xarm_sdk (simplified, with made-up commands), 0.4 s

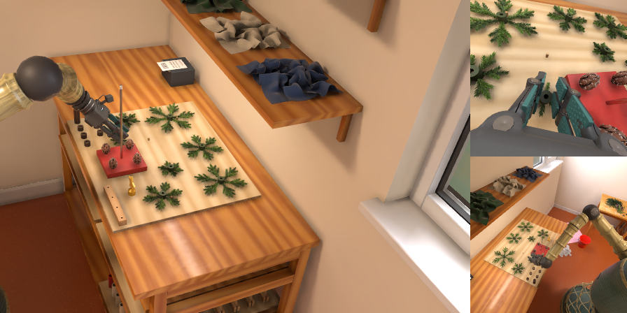R 729 224 869, 70 -8 -71, -11 -99 0, 22. Camera 700 -1456 2084, 21 77 -61, 98 -18 12
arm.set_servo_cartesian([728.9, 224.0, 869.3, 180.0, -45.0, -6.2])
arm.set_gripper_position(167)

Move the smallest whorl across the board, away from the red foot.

arm.set_servo_cartesian([753.5, 237.7, 893.2, 180.1, -45.0, -6.3])
arm.set_gripper_position(0)
